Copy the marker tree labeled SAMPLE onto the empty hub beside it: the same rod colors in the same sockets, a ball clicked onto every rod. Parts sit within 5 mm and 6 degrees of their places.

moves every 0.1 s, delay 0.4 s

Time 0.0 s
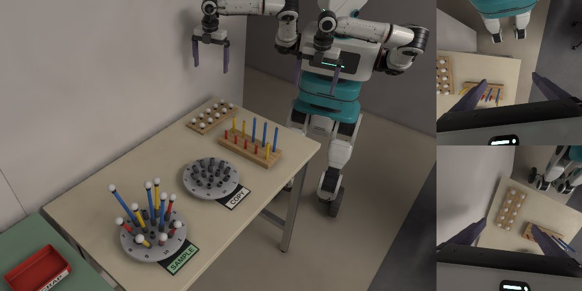C540 R490680587500600500591500459128e565615589 L593679544500600500591500458128e666623532

hold
R500497500 L500497500
R500491500e500491500 L500491500e500491500
R500483500e500482500 L500483500e500482500
R500477500e500478500 L500477500e500478500
R500475500e500478501 L500475500e500478501
R500475500e500479501 L500476500e500478501
R500479500e500480500 L500479500e500479500
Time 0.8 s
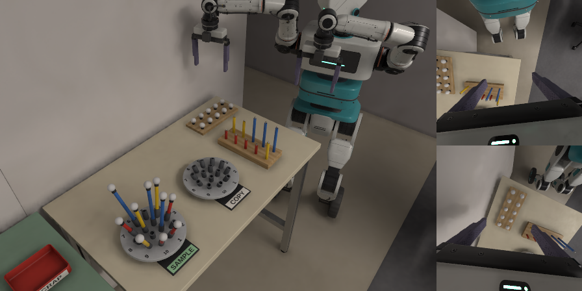C540 R490675587500600500591500459128e565611589 L592674544500600500591500458128e666619533

R500481500e500480500 L500481500e500480500
R500483500e500480499 L500483500e500481499
R500488500e500483499 L500488500e500484498
hold
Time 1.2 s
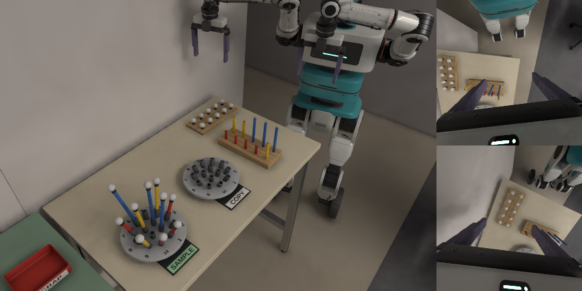C540 R490666587500600500591500458128e565604589 L593665544500600500591500458128e666612533

hold
hold
hold
hold
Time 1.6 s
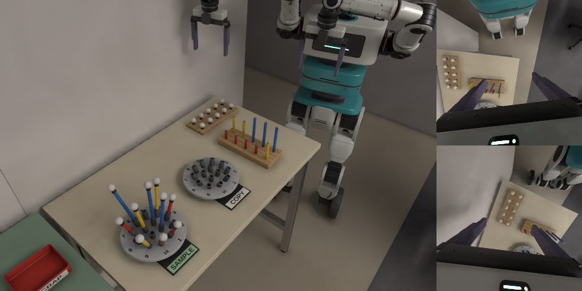C540 R490660587500600500591500458128e565595589 L593659544500600500591500458128e666604533

B500500501
B500500505
B500500512
B500500520
B500500527
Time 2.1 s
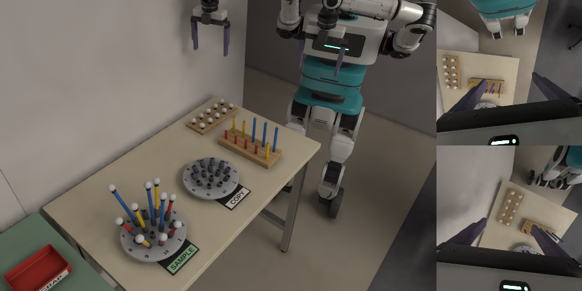C540 R490660587500600500591500459128e565595589 L593659544500600500591500458128e666604532

R501500499 B500500534
L501500500 B500500541
B500500547
B500500552
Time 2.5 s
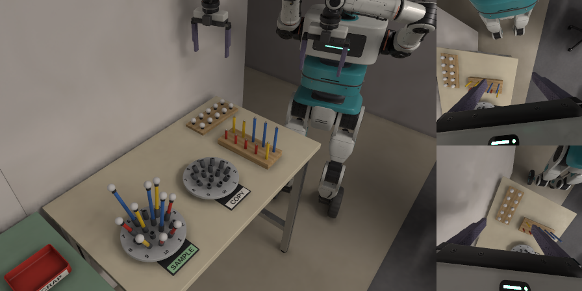C540 R492660582500600500592500462128e567595586 L595659543500600500592500461128e669604533

R500500499 B500500558
B500500563
L501500499 B500500568
B500500572
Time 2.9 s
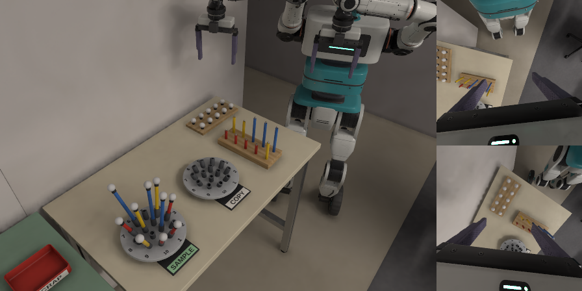C540 R498660565500600500596500473128e572595578 L606659538500600500596500473128e680604538

B500500575
B500500578
B500500580
R501499500 B500500582
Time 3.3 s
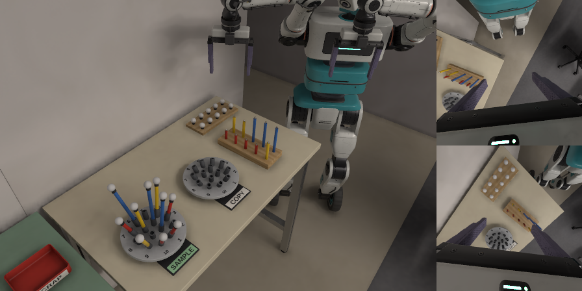C540 R512660539500600500600500492128e582595566 L623659533500600500600500491128e696604547

B500500583
B500500584
R500500500 B500500583
B500500582
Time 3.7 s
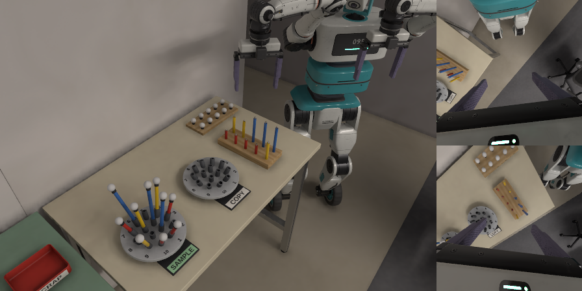C540 R536660512500600500599500515128e598595555 L645659532500600500599500515128e713604563

B500500580
B500500578
B500500576
B500500573
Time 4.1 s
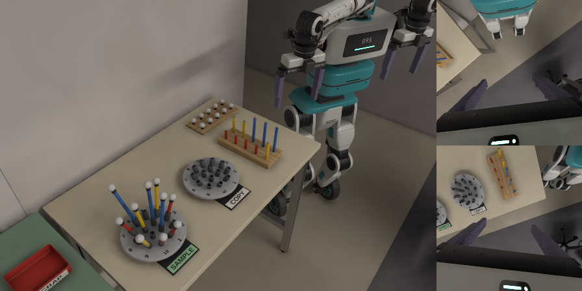C540 R568660490500600500592500540128e617595547 L668659537500600500592500540128e726604584

B500500568
R499500500 B500500563
B500500558
B500500553
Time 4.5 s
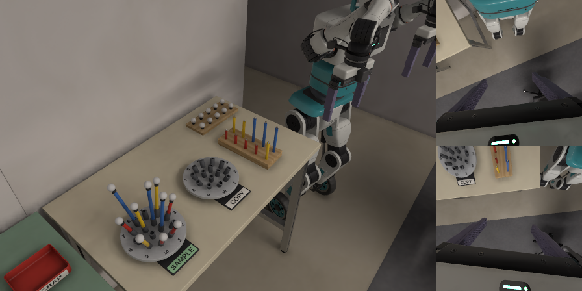C540 R603660477500600500579500561128e637595544 L689659547500600500580500560128e733604606

B500500547
L499500500 B500500541
R499500500 B500500535
B500500528
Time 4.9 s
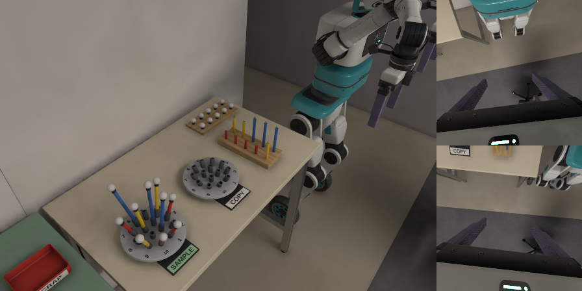C540 R632660473500600500566500575128e652595545 L703659558500600500566500575128e735604625

B500500520
L500500499 B500500513
R499500499
B501500499
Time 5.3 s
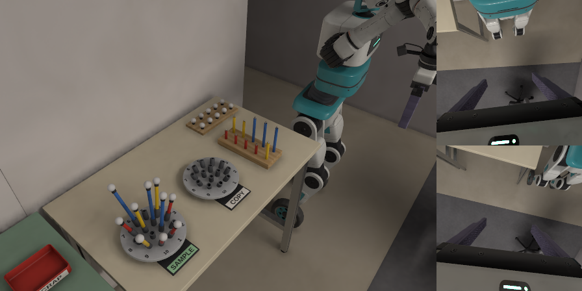C540 R652660474500600500556500583128e663595548 L711659567500600500556500583128e734604638

R499500500 B505500493
B509500487
B513500481
L500500499 B516500475
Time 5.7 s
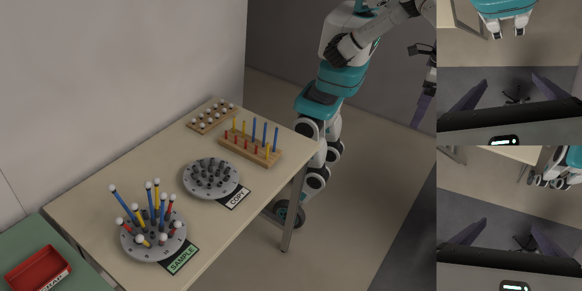C540 R658660474500600500552500585128e666595549 L713659570500600500552500585128e734604642

R499500499 B520499470
B523499464
B527499459
R500501500 B530499454
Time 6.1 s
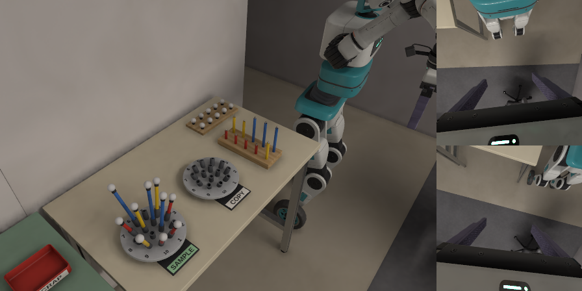C540 R655660472500600500555500583128e666595546 L714659566500600500556500583128e737604636

L500500499 B534498449
B537498444
R499501499 B539498440
B541498436
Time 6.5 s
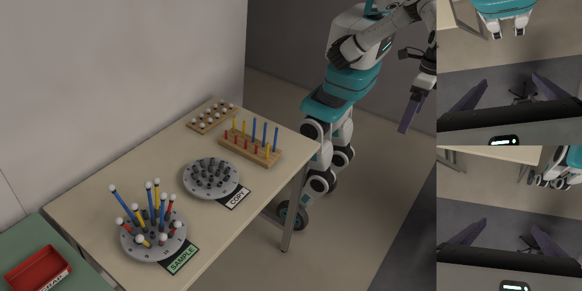C540 R647660465500600500564500577128e665595538 L715659552500600500564500577128e746604620

B544497432
B547497428
B549497425
B550496423
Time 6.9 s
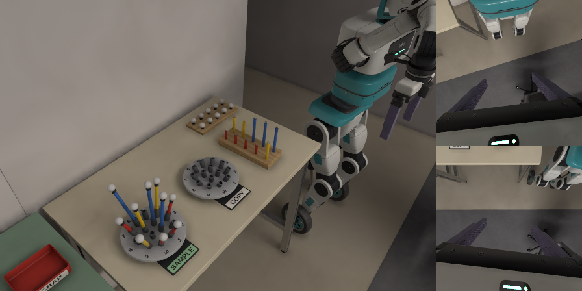C540 R632660456500600500576500565128e663595525 L715659531500600500576500565128e756604592

L499500500 B552496421
B553496419
R499500500 B554496417
B555496416
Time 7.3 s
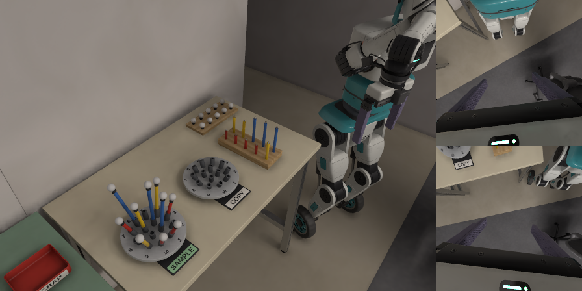C540 R612660449500600500588500547128e657595510 L709659504500600500588500547128e762604555

B555496415
B555496415
B555495415
B555495416
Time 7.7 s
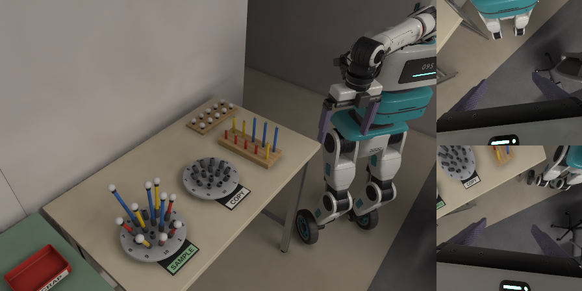C540 R588660447500600500597500524128e646595494 L695659476500600500597500524128e759604512

B555496417
B554496418
B552496419
B550496422
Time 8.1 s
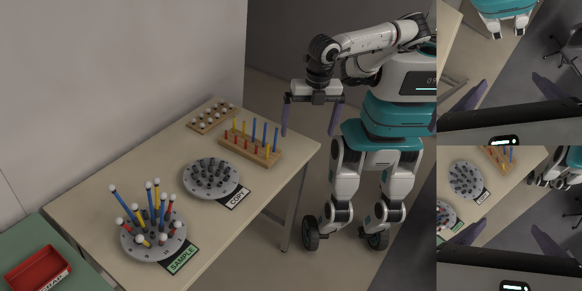C540 R559660451500600500600500495128e626595479 L670659448500600500600500495128e739604460

B549497425
R500500500 B547497427
B545497430
B543498434
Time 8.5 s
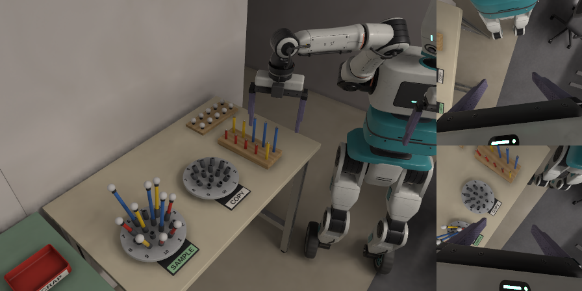C540 R539660460500600500596500473128e613595473 L647659433500600500596500473128e721604433

L500500501 B541498439
L501500500 B538498443
B534498447
R500500500 B531499451
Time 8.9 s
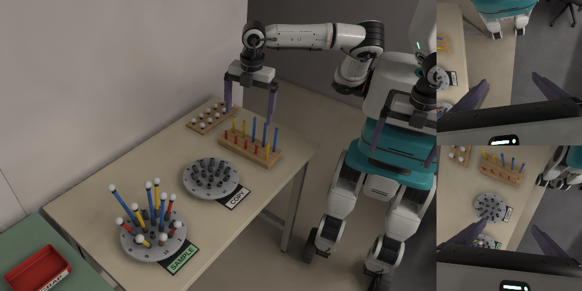C540 R521660473500600500588500453128e596595469 L620659423500600500588500452128e692604407

B528499457
B525499462
B521499468
B518500473
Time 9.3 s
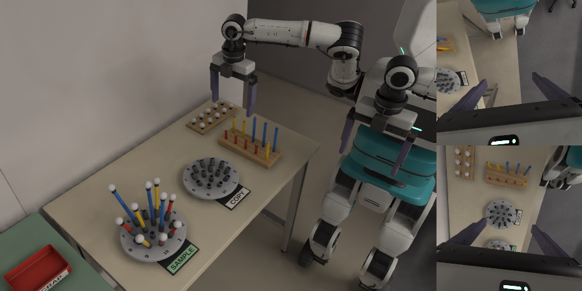C540 R509660486500600500578500438128e583595469 L598659419500600500578500437128e666604390

L501500500 B514500479
R501499499 B510500484
R500500499 B506500490
L501499500
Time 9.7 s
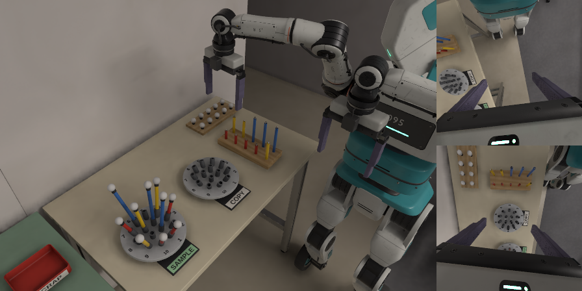C540 R503660496500600500570500429128e573595470 L583659419500600500570500429128e647604382

hold
hold
hold
R500500500
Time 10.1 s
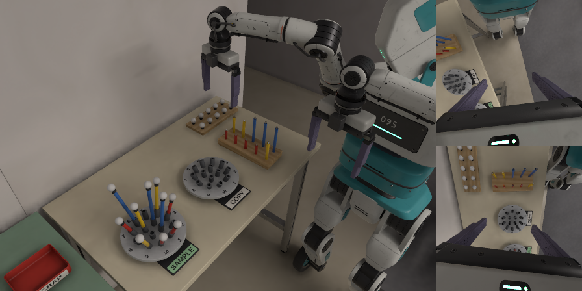C540 R500660500500600500567500425128e570595471 L576659419500600500566500425128e639604379

hold
hold
hold
R501501502501500499500
R502503504502499498500
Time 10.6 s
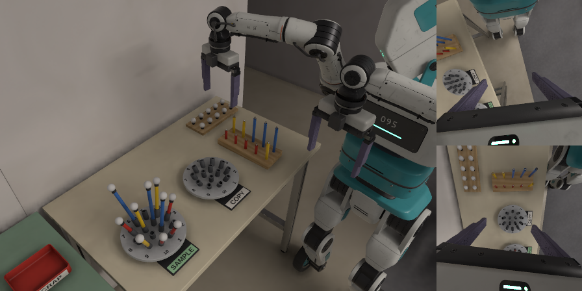C540 R501660500500600500567500425128e570595471 L577659419500600500566500425128e639604379

R504505507503498497500
R507507509505497496500
R510508512506496495500e495509493
R511508515507496493500e493511491
R513509518509495491500e492512492
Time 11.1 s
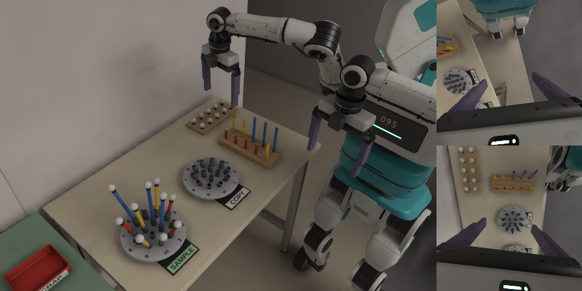C540 R502661502502600503568500426128e569596471 L577659419500600500566500425128e639604379

R514509521510495490500e491513492
R516507523510495489500e490516491
R517505526510495488500e489517490
R517503528510495488500e487519491
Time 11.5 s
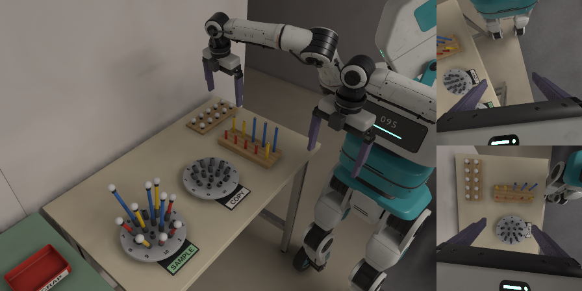C540 R506664507510599512572501430128e567599468 L577659419500600500566500425128e639604379

R516500530510495488500e486522492
R516496532510496487500e484524494
R515492533510498487500e481526496
R514488534510498488500e480529497
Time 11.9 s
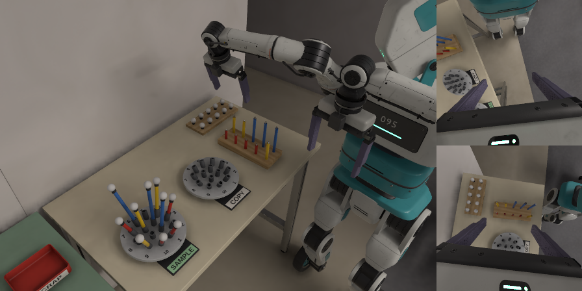C540 R512667518525593528577499436128e563605464 L577659419500600500566500425128e639604379

R515484534510498488500e480531499
R516479531511499487500e480534500
R516475528512500486500e480536502
R516472524512500486500e482538503
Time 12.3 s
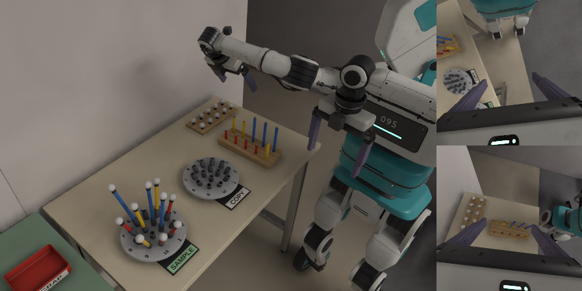C540 R519665532539582542579493439128e556615462 L577659419500600500566500425128e639604379

R516468518512500485500e483541505
R516464511512500484500e484544507
R514462503513501483500e486546509
R512462495513502482500e488547511 Le500499500
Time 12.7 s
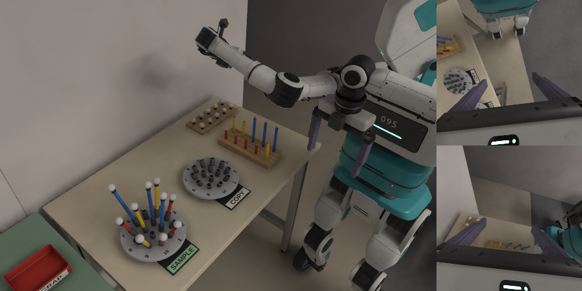C540 R526655545553565555578488439128e547629462 L577659419500600500566500425128e639604379

R510463486514502482500e490547514
R508465477514503482500e494549516
R505468467515504481500e496549519
R503474458515504481500e499550522
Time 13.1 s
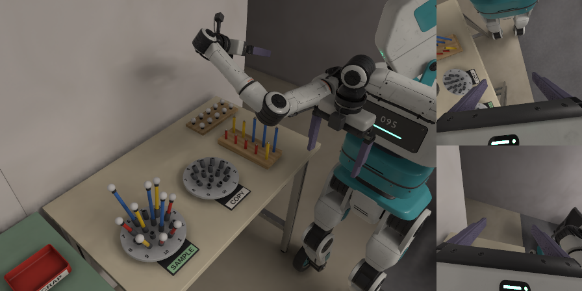C540 R532639549566539564574481436128e540647465 L577659419500600500566500425128e639604379

R500483451515505482500e502550526
R499490447517505484500e504546530
R500493448520505488500e503539534
R503491455526503497500e498526538
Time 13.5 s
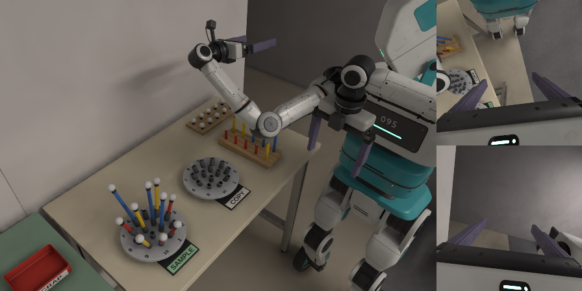C540 R535624537575506566565476428128e537668472 L577659419500600500566500425128e639604379

R505484463533500506500e491512543
R507479469539498511500e486499547
R507478470543496513500e486492550
R506482468545495511500e487487551
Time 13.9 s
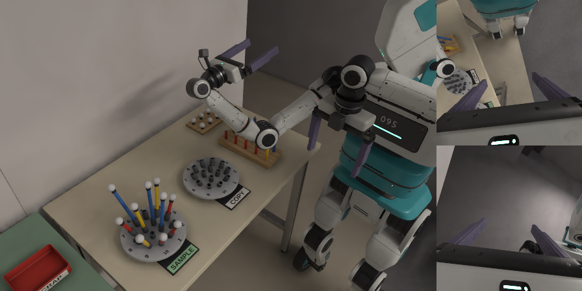C540 R536620515576472558557486419128e539688484 L577659419500600500566500425128e639604379

R504490466546495509500e491485552
R503499466548496507500e494483552
R505506470548497507500e498481553
R509512476548498508500e501478553
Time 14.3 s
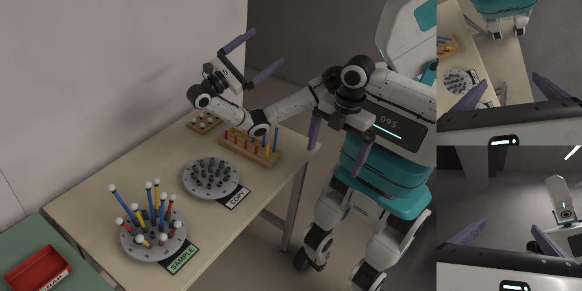C540 R538612500580456541559542431128e534689503 L577659419500600500566500425128e639604379

R513517482547499509500e505475552
R514522486546500508500e509473550
R513526489546500506500e512472546
R511529492546501503500e515469544
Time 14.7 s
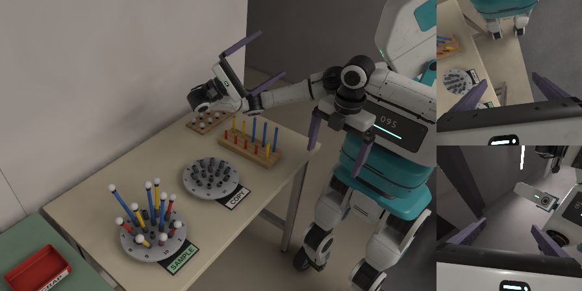C540 R541613485585447505553584489128e531680531 L577659419500600500566500425128e639604379

R509531494544502502500e517467540
R509536496540505504500
R509543498531511513500
R506550501518514527500
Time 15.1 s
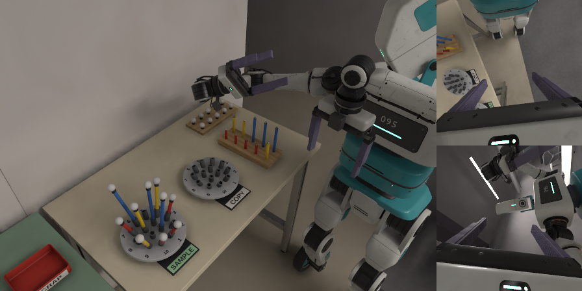C540 R546623480589460477546579541128e535671547 L577659419500600500566500425128e639604379

R499552506506513538500
R490550511499509543500e522477521
R482547517497505544500e522486519
R476542522497503543500e523491518
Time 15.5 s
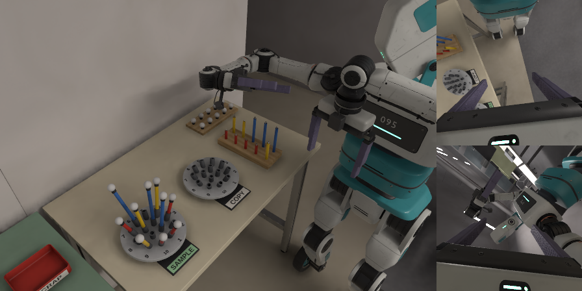C540 R550640479587492451545554571128e543657563 L577659419500600500566500425128e639604379

R472538526499501540500e525494518
R470535530501499537500e523496515
R469531533502497535500e523500514
R469526534503496533500e523502513
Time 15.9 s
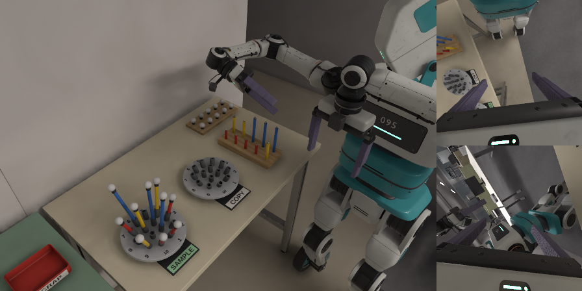C540 R544661484569541440513574566128e553647572 L577659419500600500566500425128e639604379

R470522535505496530500e522506512
R472520536506496527500e522507511
R474517536506495525500e522507510
R477515535507495523500e519509508
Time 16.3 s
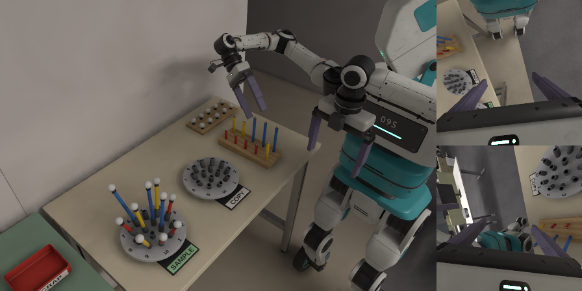C540 R531676498538572441470569566128e563646579 L577659419500600500566500425128e639604379

R480513532507495520500e518510507
R482511530507495517500e515511506
R484510529507495515500e513510505
R486508526507496514500e513510504 Le500501500
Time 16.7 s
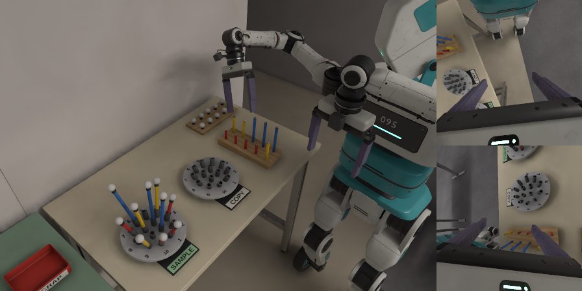C540 R519684513509586449442546567128e573648584 L577659419500600500566500425128e639604379

R489507523507496512500e510510502
R491506520506497510500e510508502
R492506517505497508500e507507501
R494504514504498506500e507506501
